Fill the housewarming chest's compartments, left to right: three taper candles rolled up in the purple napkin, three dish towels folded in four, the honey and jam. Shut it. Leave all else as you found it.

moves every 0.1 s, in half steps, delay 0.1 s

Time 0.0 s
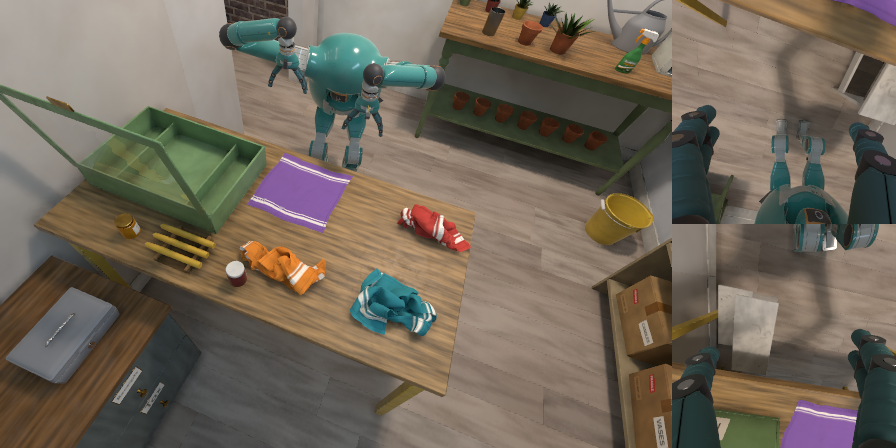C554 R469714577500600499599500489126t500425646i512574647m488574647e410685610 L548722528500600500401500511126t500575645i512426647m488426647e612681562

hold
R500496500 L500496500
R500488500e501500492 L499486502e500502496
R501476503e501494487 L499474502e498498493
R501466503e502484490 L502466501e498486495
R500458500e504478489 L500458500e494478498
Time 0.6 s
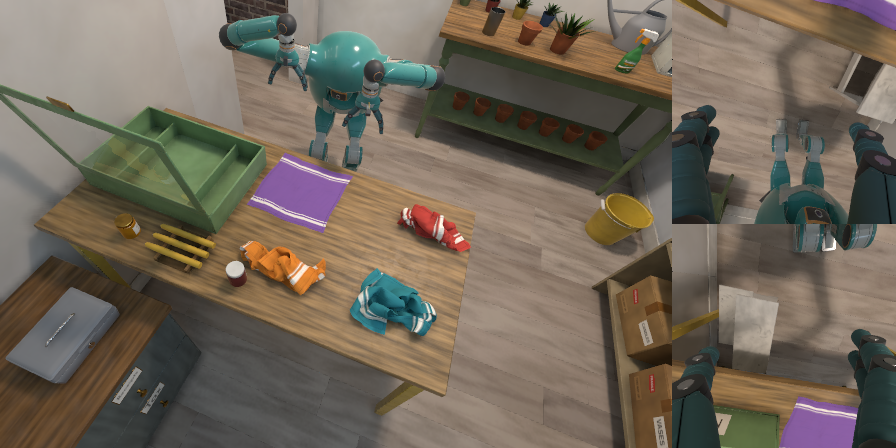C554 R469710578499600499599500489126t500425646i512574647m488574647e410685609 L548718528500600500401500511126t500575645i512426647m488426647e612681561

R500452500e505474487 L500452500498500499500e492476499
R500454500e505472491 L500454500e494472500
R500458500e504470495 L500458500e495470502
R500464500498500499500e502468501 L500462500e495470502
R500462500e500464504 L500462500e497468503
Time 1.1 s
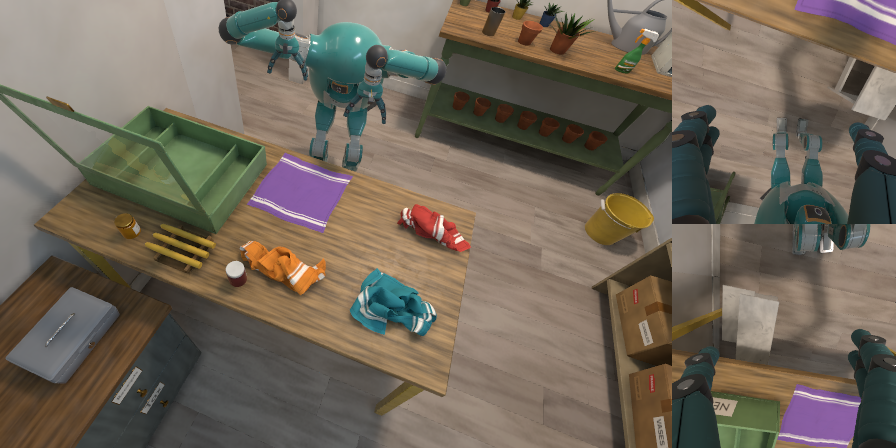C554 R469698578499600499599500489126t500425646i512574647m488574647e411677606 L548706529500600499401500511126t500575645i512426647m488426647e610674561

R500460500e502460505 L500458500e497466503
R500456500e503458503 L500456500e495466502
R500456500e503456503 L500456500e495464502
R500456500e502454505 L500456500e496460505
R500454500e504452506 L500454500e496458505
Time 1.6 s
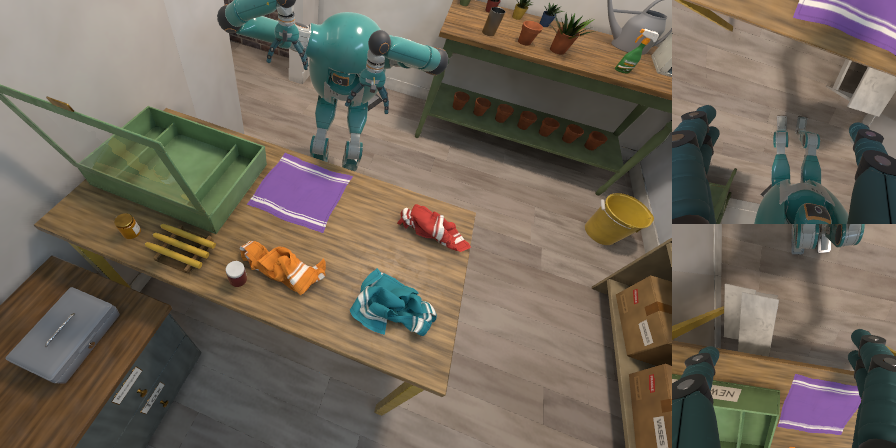C554 R469687578500600498599500489126t500425646i512574647m488574647e412667607 L548694529500600499401501511126t500575645i512426647m488426647e609665562

R500454500e504452506 L500454500e496460505
R500454500e504454506 L500452500e495458507
R500456500e502458505 L500456500e495460507
R500458500e502458505 L500458500e495462507
R500460500e502458507 L500460500e497462507
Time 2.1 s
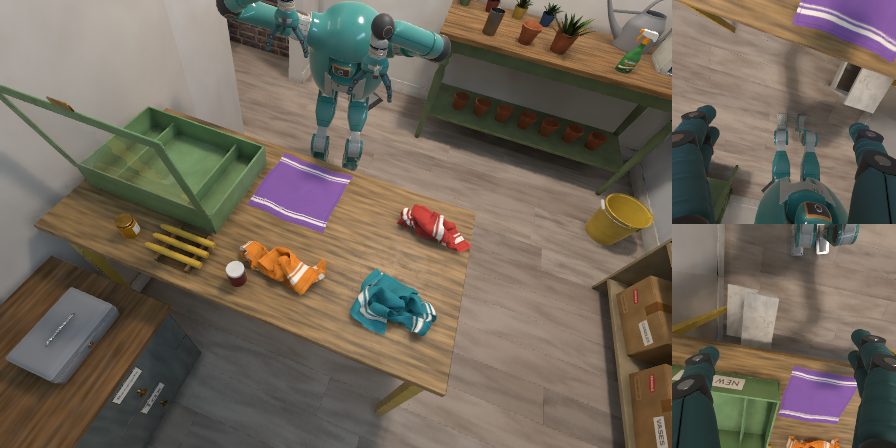C554 R469674578500600498599500489126t500425646i512574647m488574647e413654609 L548682529500600499401500511126t500575645i512426647m488426647e608654563

R500460500e502458505 L500460500e497460507
R500460500e502458507 L500462500e496460509
R500468500e500458511 L500468500e496462509
R501480498e500466511 L499482497e497474507
R501494496502500501500 L499496497502500501500
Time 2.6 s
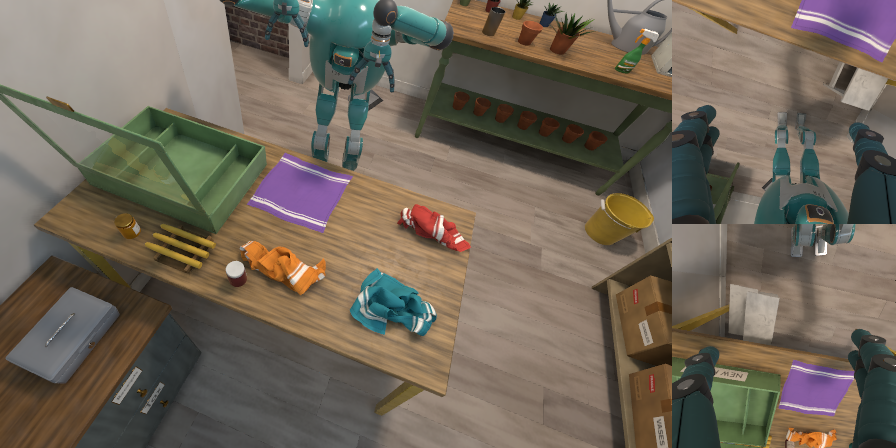C554 R469664578499600498599500489126t500425646i512574647m488574647e413643611 L548672529500600499401501511126t500575645i512426647m488426647e606643566

L501506498
R499500497 L501500498
hold
hold
hold
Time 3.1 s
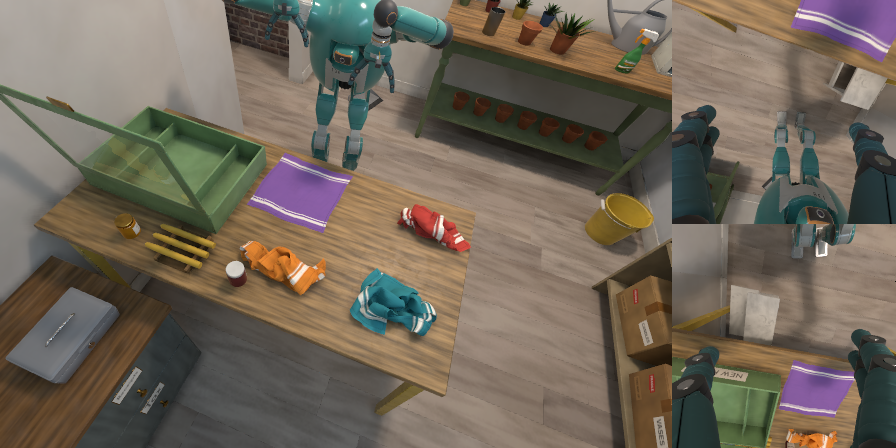C554 R469665577499600499599501489126t500425646i512574647m488574647e413641611 L548673528500600500401500511126t500575645i512426647m488426647e606642566

hold
B501501500
B501503500
B501504499
B502505499
B503507499
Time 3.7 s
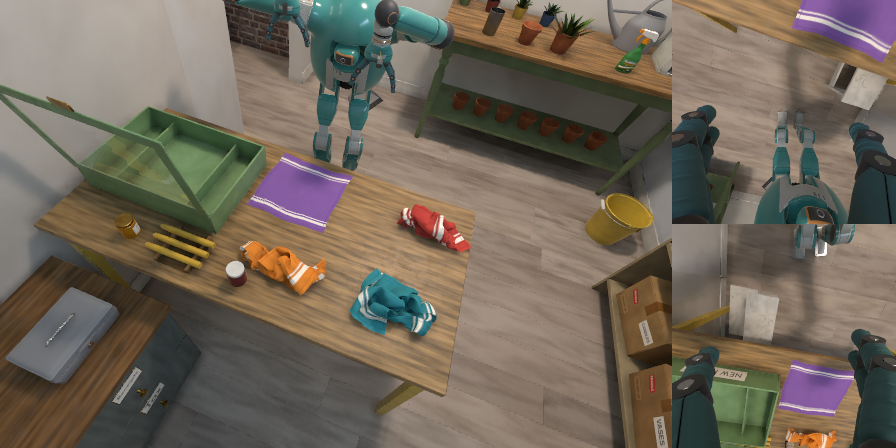C554 R470664577499600499599501489126t500425646i512574647m488574647e414641611 L549672528500600500401500511126t500575645i512426647m488426647e607642565

B503508499
B504510499
B505511499
B505512498
B505513498
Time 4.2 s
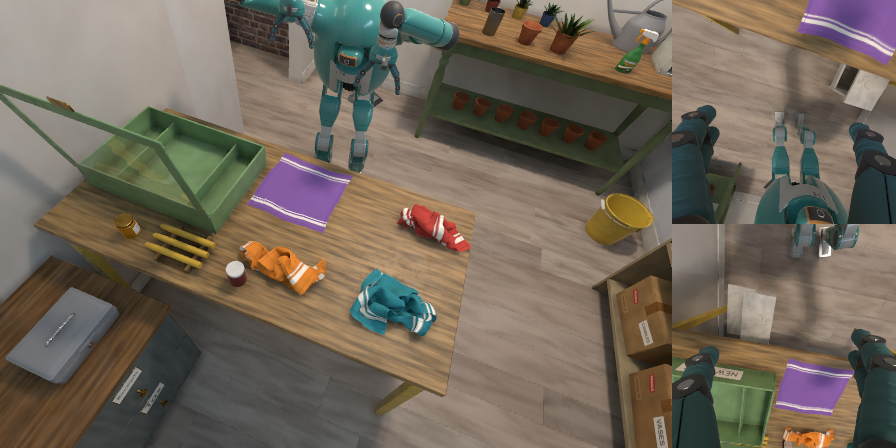C554 R474664574499600499599501489126t500425646i512574647m488574647e418641609 L553672525500600500401500512126t500575645i512426647m488426647e611642563

B506515498
B506516498
B507517498
B508518498
B508520497
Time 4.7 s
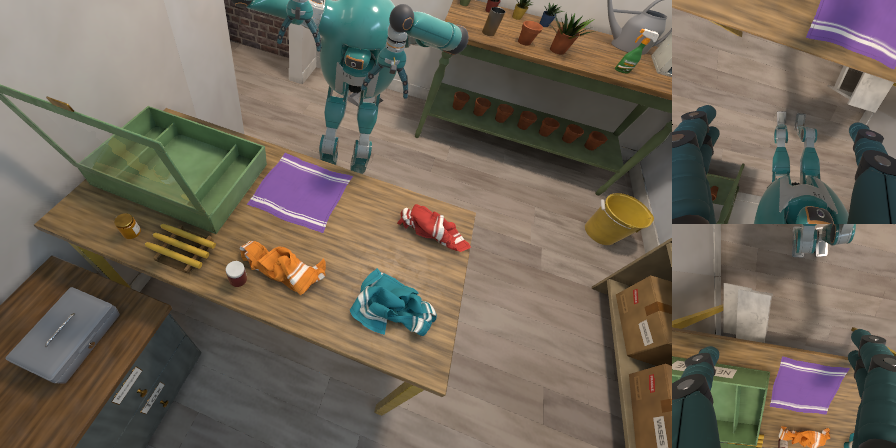C554 R482664571499600499599501488126t500425646i512574647m488574647e426641606 L560672521500600500401500512126t500575645i512426647m488426647e618642558

B508521497
B509522497
B509523497
B510524497
B510526497
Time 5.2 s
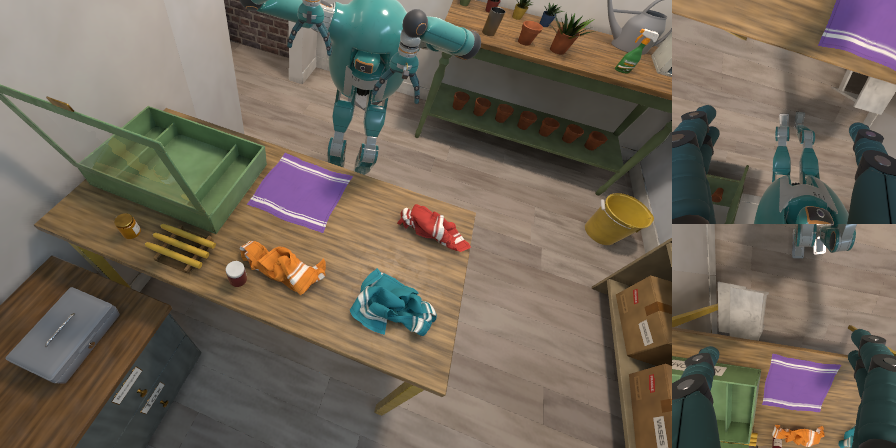C554 R492664565499600499599501487126t500425646i512574647m488574647e436641601 L569672514500600500401500513126t500575645i512426647m488426647e628642551

B511527497
B511528496
B512528496
B512529496
B512530496
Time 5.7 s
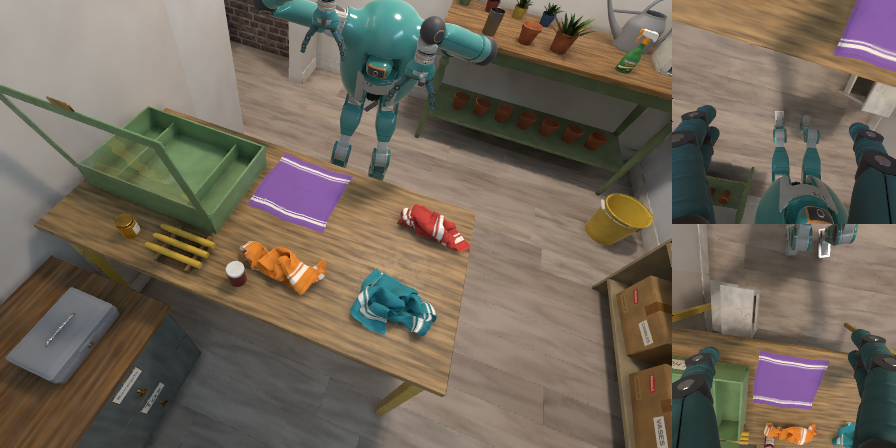C554 R504664558499600499599501485126t500425646i512574647m488574647e449641595 L582672506500600500401500515126t500575645i512426647m488426647e640642543

B513532496
B513533496
B514534496
B514534495
B514534495
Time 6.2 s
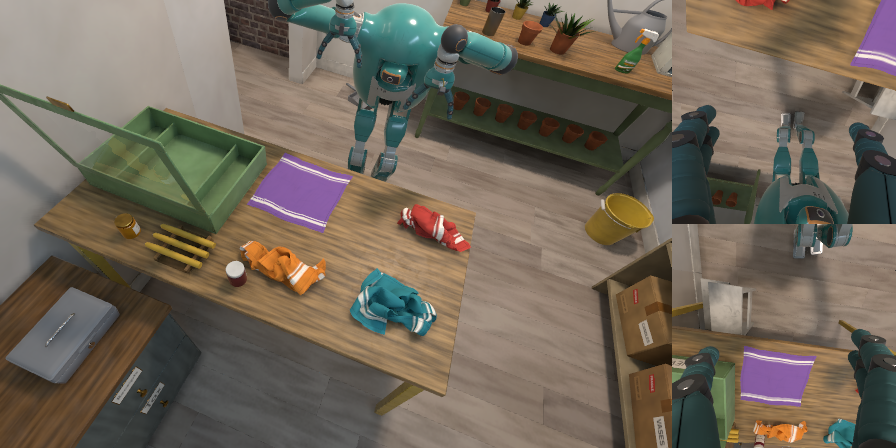C554 R519664550499600499599501484126t500425646i512574647m488574647e464641587 L596672497500600500401500516126t500575645i512426647m488426647e654642532

B514535495
L500500500 B515536496
B515537495
B515538495
B515538495
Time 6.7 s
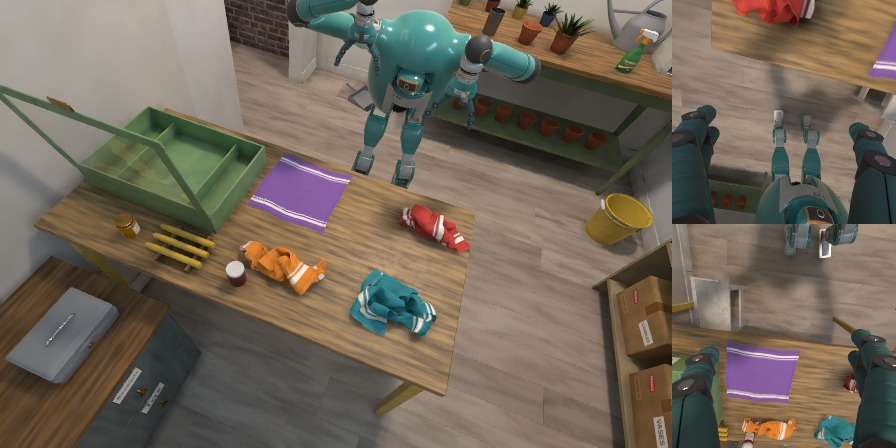C554 R536664540499600499598501482126t500425646i512574647m488574647e481641579 L611672486500600500402500518126t500575645i512426647m488426647e670642521

B516539495
B516539495
B516540495
B516540495
B517540494
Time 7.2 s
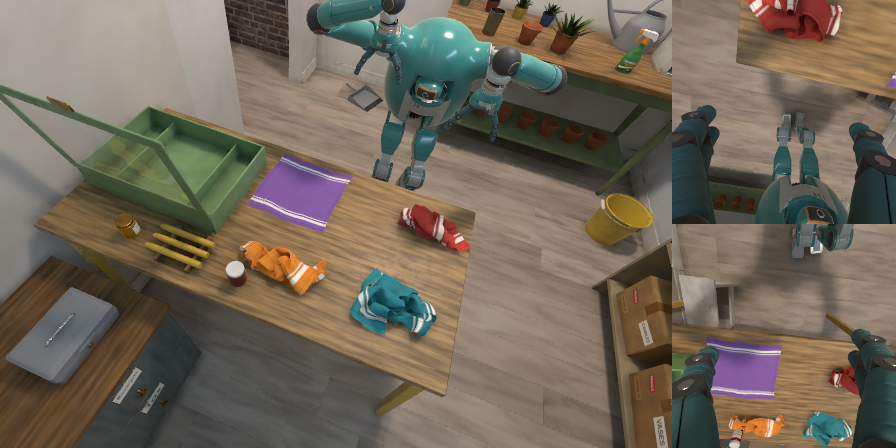C554 R553664530499600499598501480126t500425646i512574647m488574647e499641569 L628672474500600500402500520126t500575645i512426647m488426647e687642507

B517541494
B517541495
B517542495
B517542495
B517542494
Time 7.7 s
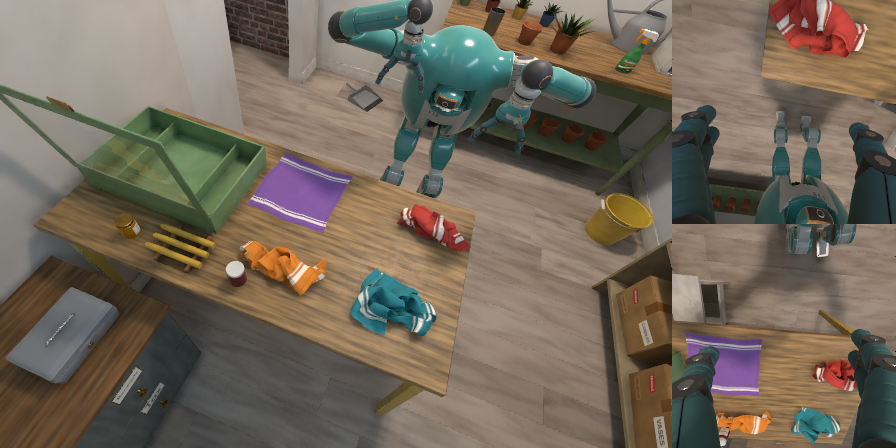C554 R572664518499600499598501478126t500425646i512574647m488574647e518641559 L645672460500600500402500522126t500575645i512426647m488426647e705642493

B517541494
B517541495
B517542495
B517542494
B517542494
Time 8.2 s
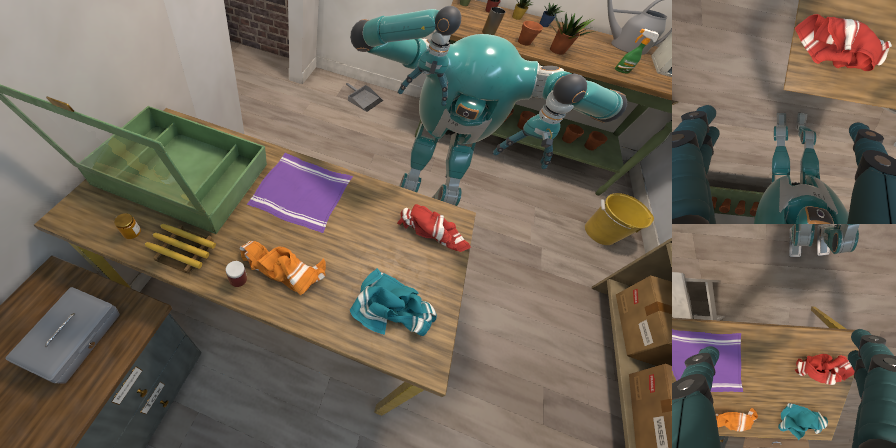C554 R590664506499600499597501476126t500425646i512574647m488574647e538641547 L662672447500600500403500524126t500575645i512426647m488426647e723642478

B517542495
B517542495
B517541495
B516541494
B516541494
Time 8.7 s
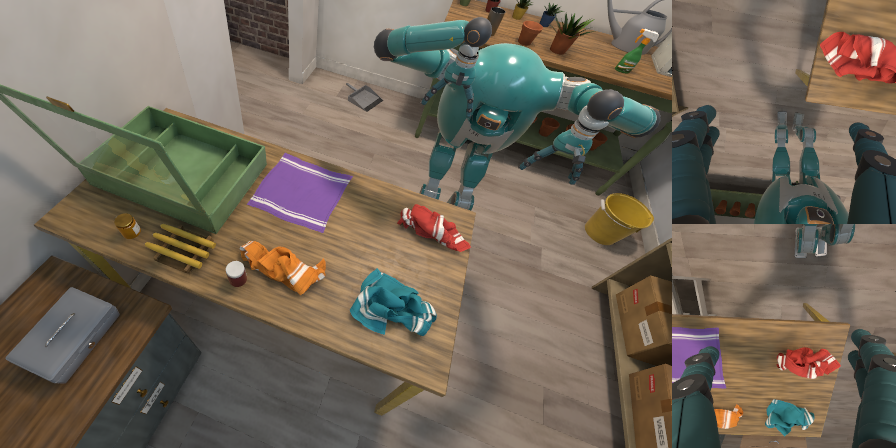C554 R608664493499600499597501474126t500425646i512574647m488574647e557641536 L679672433500600500403500526126t500575645i512426647m488426647e740642463

B516540495
B517540495
B517540495
B516539495
B515538495
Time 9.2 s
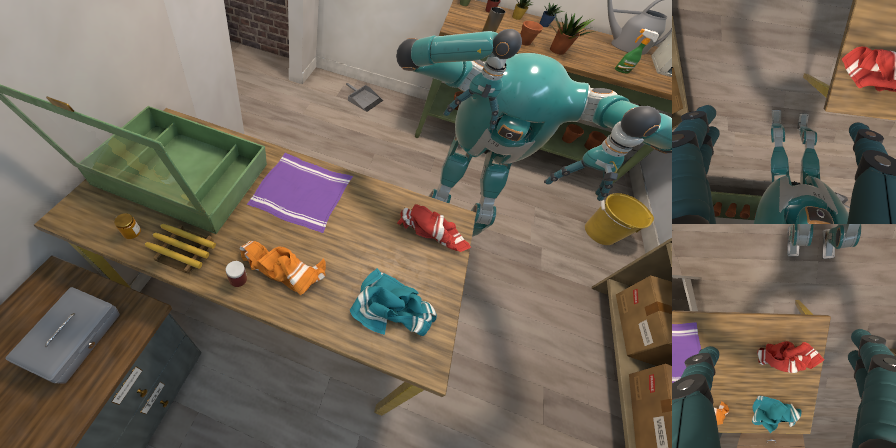C554 R625664480499600499596501472126t500425646i512574647m488574647e575641524 L695672419500600500404500528126t500575645i512426647m488426647e757642447

B515538495
B515538495
B515537495
B515536495
B515535495
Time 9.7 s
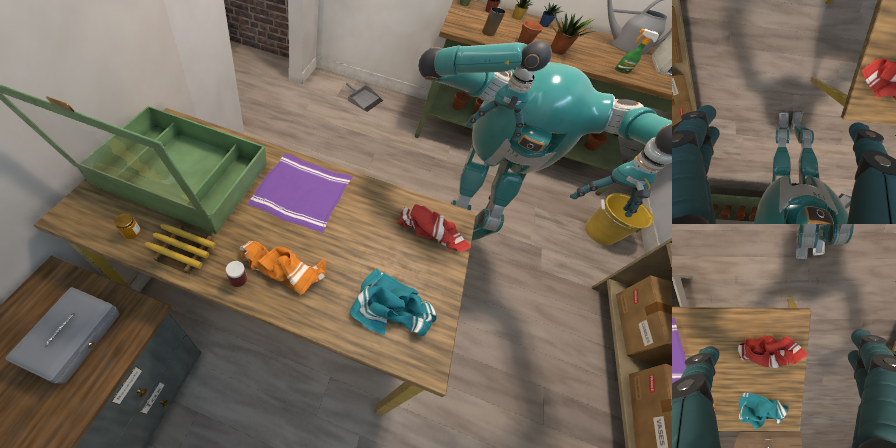C554 R641664469499600499596501471126t500425646i512574647m488574647e591641513 L710672405500600500404500530126t500575645i512426647m488426647e772642433

B514535496
B514534496
B513533496
B513532495
B513532495
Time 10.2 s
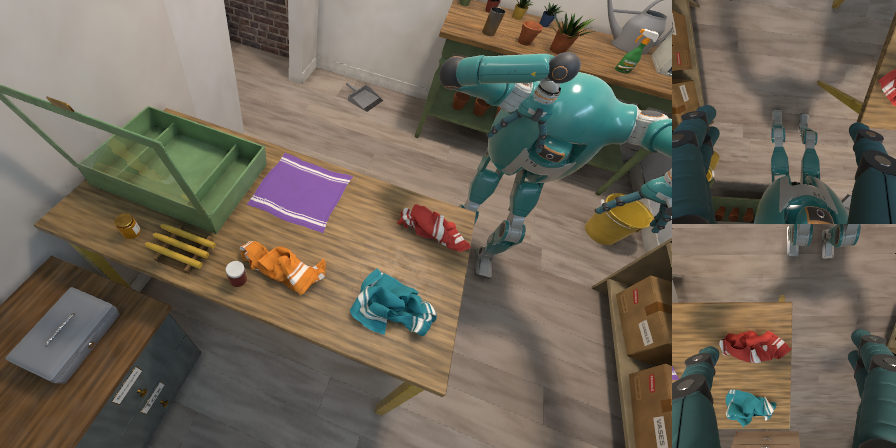C554 R655664457499600499595501469126t500425646i512574647m488574647e606641503 L723672393500600500405500531126t500575645i512426647m488426647e786642419

B513531496
B512530497
B511528497
R499500502 B511527496
B511526496
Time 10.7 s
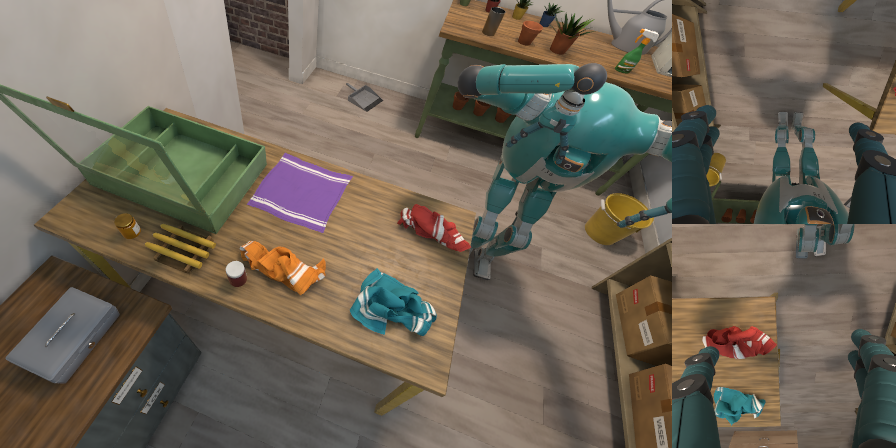C554 R668664448499600499595501468126t500425646i512574647m488574647e620641493 L734672382500600500405500533126t500575645i512426647m488426647e798642407

B510526496
B510524497
B509523497
B509522497
B508521497
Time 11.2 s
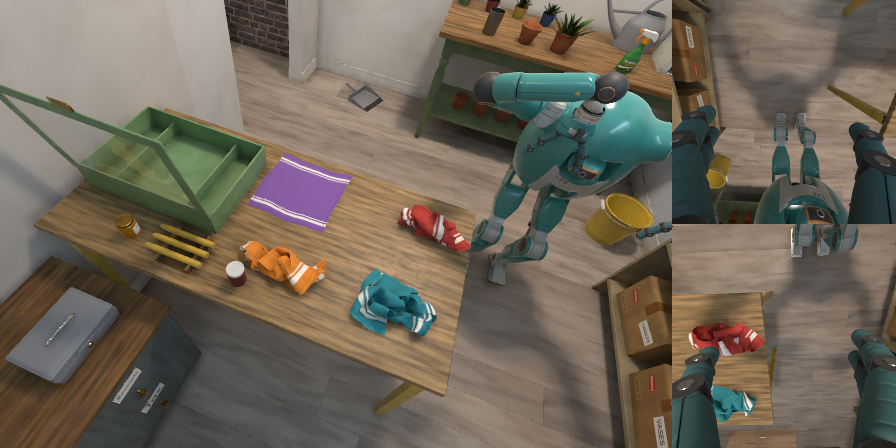C554 R677664439499600499594501466126t500425646i512574647m488574647e630641486 L743672373500600500406500534126t500575645i512426647m488426647e807642397

B508520498
B508518498
B507517498
B506516498
B506515498
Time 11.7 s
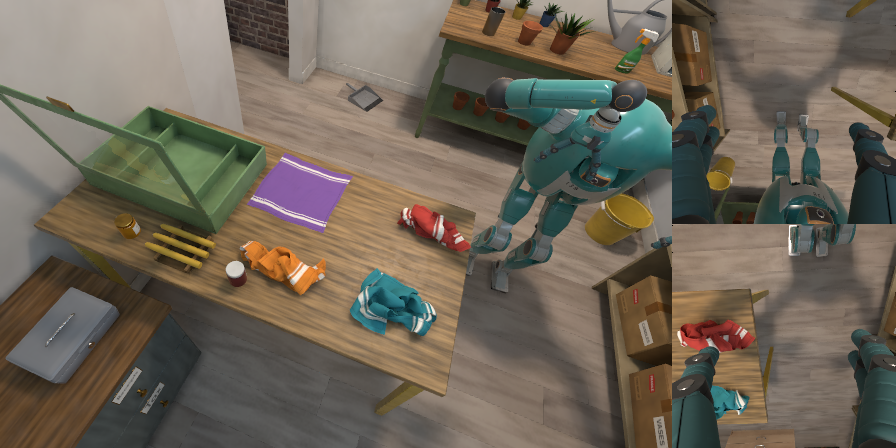C554 R685664433499600499594501466126t500425646i512574647m488574647e638641480 L750672366500600500406500535126t500575645i512426647m488426647e815642389

B505513498
B505512498
B504511499
B504509499
B503508499
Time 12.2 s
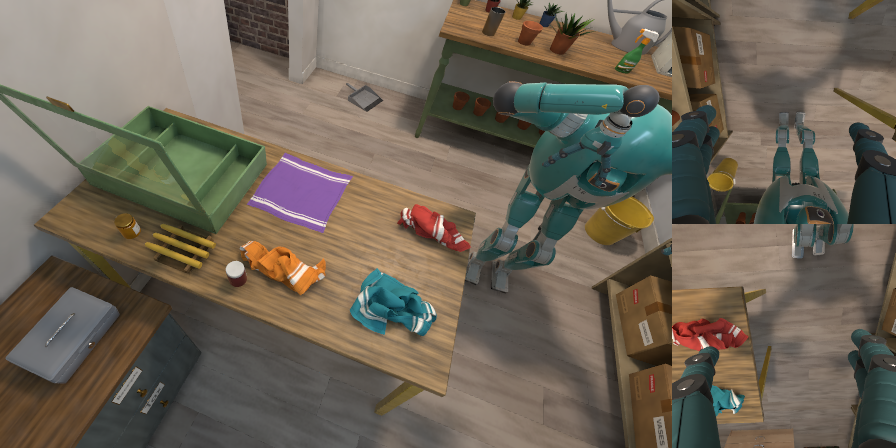C554 R690664429499600499594501465126t500425646i512574647m488574647e644641475 L754672362500600500406500535126t500575645i512426647m488426647e820642384

B503506499
B502505499
B502504499
hold
B500501500
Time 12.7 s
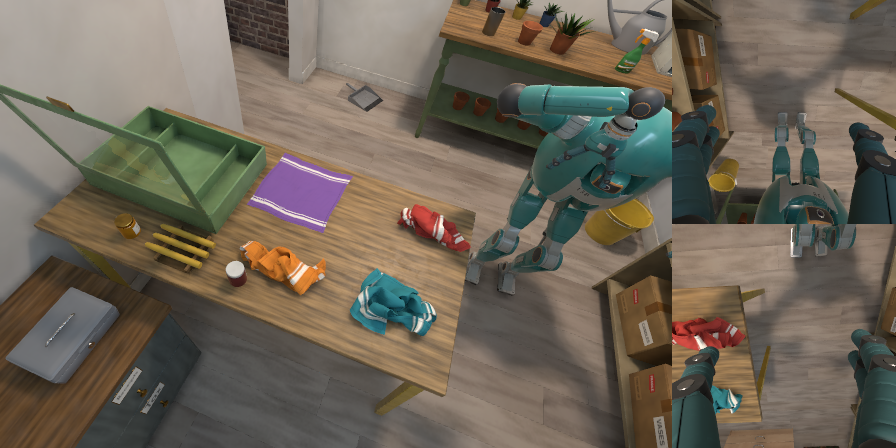C554 R692664427499600499594501465126t500425646i512574647m488574647e646641473 L756672360500600500407500535126t500575645i512426647m488426647e822642382

B501501500
B504503498
B508505495
B512508492
B516510490
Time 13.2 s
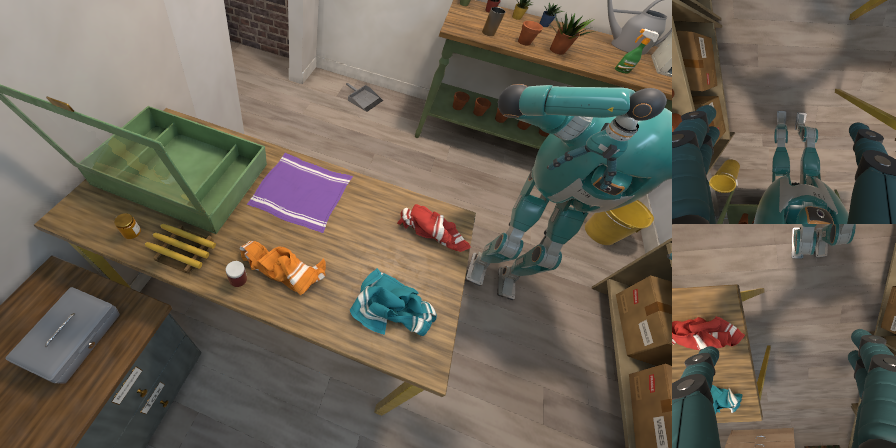C554 R692664425499600499593501464126t500425646i512574647m488574647e647641472 L755672357500600500407500536126t500575645i512426647m488426647e822642379

B520512488
B523514486
B527516484
B530518482
B533520480
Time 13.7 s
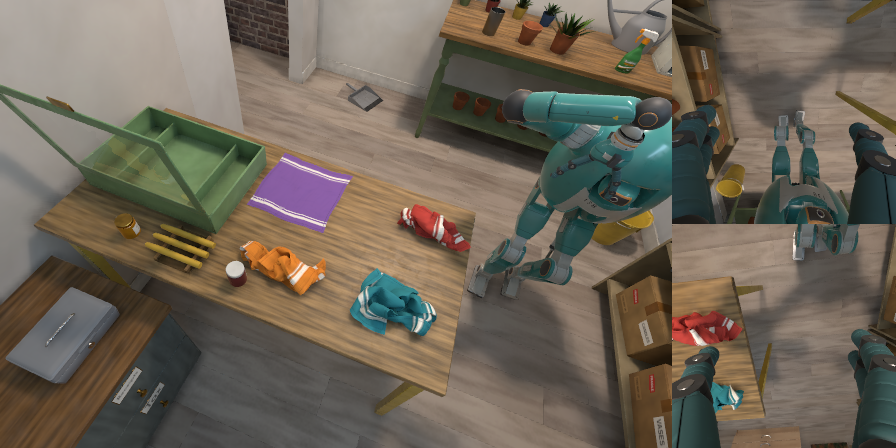C554 R691664416499600499591501459126t500425646i512574647m488574647e648641466 L751672345500600500409500541126t500575645i512426647m488426647e819642365

B536521478
B540523476
B543525474
B546527472
B548529471
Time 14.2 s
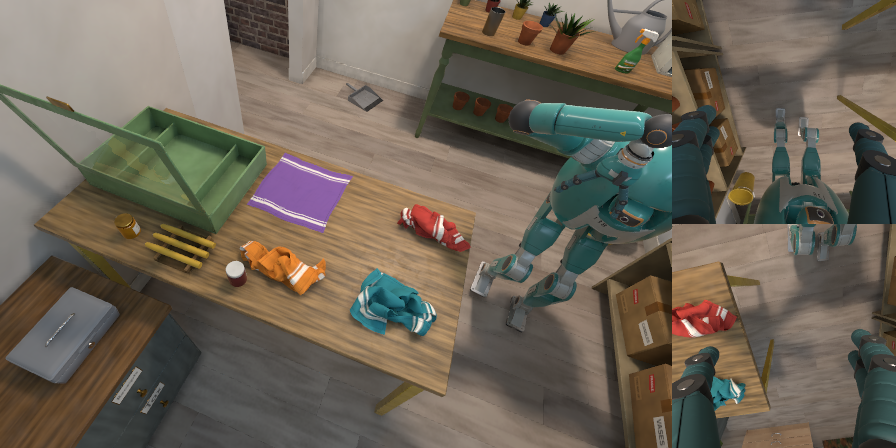C554 R688664400499600499587501451126t500425646i512574647m488574647e650641454 L741672324500600500413500549126t500575645i512426647m488426647e811642339

B551530470
B553531468
B555532466
B557533465
B559534465
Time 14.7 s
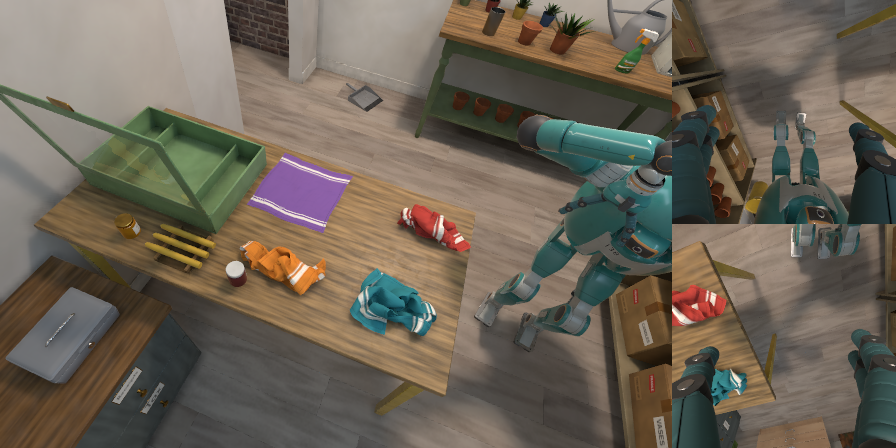C554 R682664379499600500581501441126t500425646i512574647m488574647e651641438 L726672297500600500419500559126t500575645i512426647m488426647e797642304

B561535464
B563536462
B564537461
B565537461
B565537461
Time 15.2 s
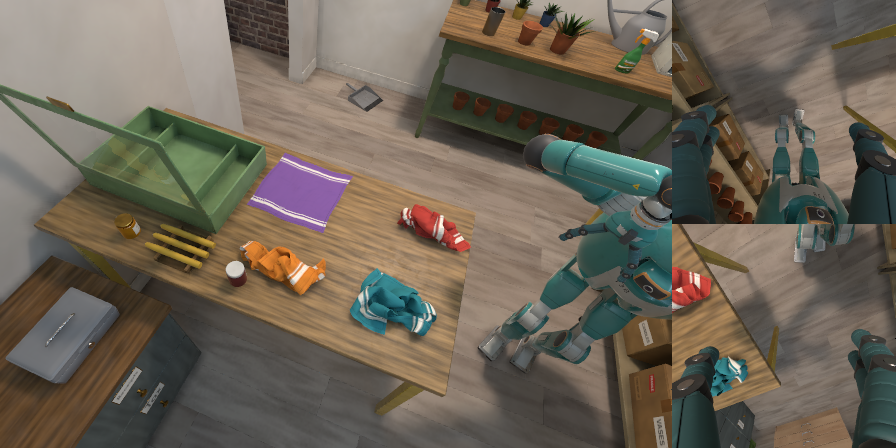C554 R672664355499600500572501430126t500425646i512574647m488574647e649641418 L704672268500600500428500570126t500575645i512426647m488426647e776642266

B566538460
B567539460
B567538460
B566538460
B566538460
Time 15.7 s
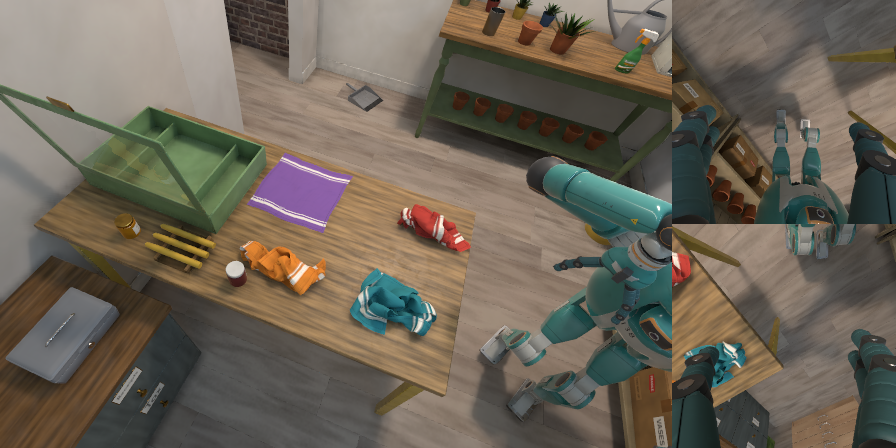C554 R658664332499600500561501420126t500425646i512574647m488574647e644641398 L676672241500600500440500580126t500575645i512426647m488426647e747642228

B565538461
B565537461
B564537462
B563536462
B561535463
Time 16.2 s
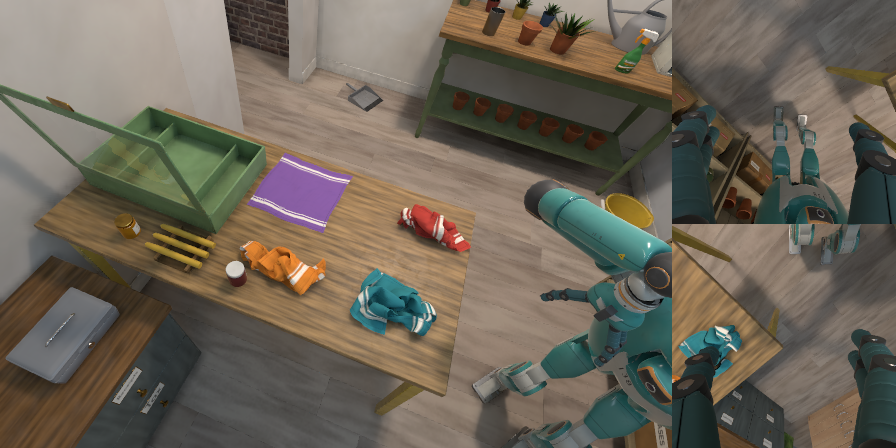C554 R640664311499600500548501412126t500425646i512574647m488574647e637641378 L646672218500600500452500588126t500575645i512426647m488426647e713642196

B559534464
B558534465
B556533466
B554531468
B551530470
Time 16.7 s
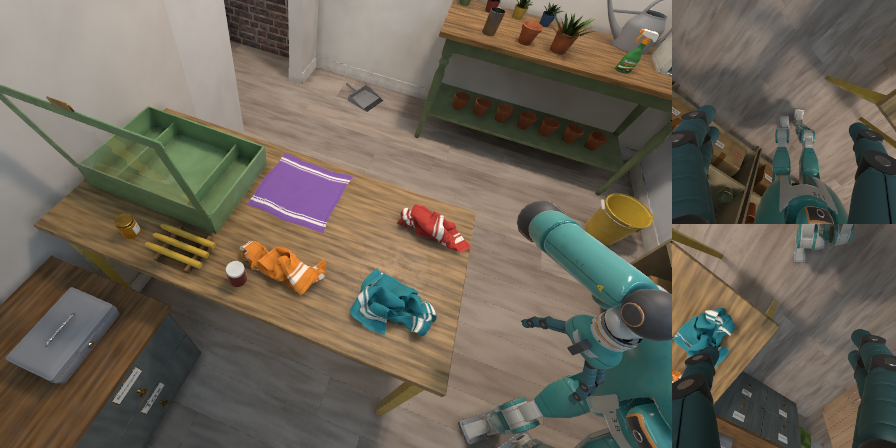C554 R622664295499600500536501407126t500425646i512574647m488574647e628641362 L615672203500600500464500593126t500575645i512426647m488426647e679642171

B549528471
B546527472
B543525473
B540524475
B537522478
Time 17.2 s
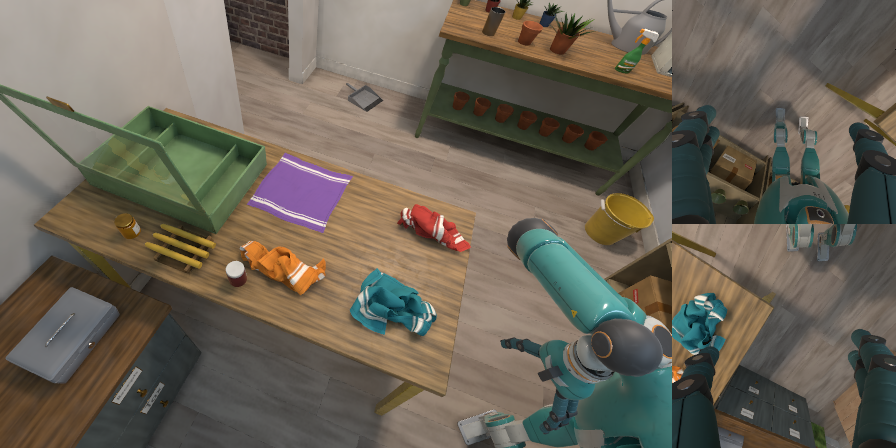C554 R606664285499600500526501404126t500425646i512574647m488574647e618641350 L589672193500600500474500597126t500575645i512426647m488426647e649642154

B534521480
B531518481
B527516483
B523514486
B520513488
